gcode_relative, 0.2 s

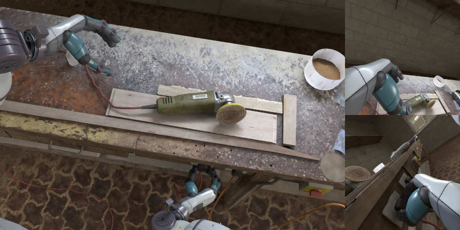R 553 -314 682, 95 6 -29, 6 -100 0, 29, tips 20 32 152, 29 81 154, 7 82 153. L 654 -3 1172, 2 -75 -66, -99 -10 9, 78, tips 21 -9 153, 30 -107 154, 6 -107 155. Camera 197 -204 1839, 43 3 -90, 16 -99 5

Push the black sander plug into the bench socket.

T1 G91 G1 X3.7 Y0.2 Z-0.1 A0.0 B0.0 C0.0 S13.8
T2 G91 G1 X0.0 Y0.0 Z0.0 A0.0 B0.0 C0.0 S78.5
